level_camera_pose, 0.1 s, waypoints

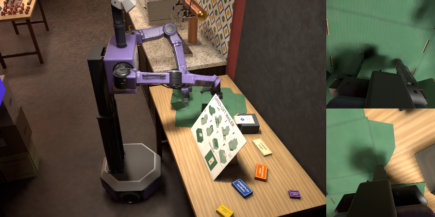R 332 1223 1530, 14 99 -2, -13 0 -99, 0. L 143 1262 1676, 14 99 -2, -13 0 -99, 94. Base. Camera 1279, -2 62 78, 100 3 0
R583806632514599498487500401000 L536815669514599498487500401094 B500500500

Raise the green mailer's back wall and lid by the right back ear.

L536818669515599498487500401094
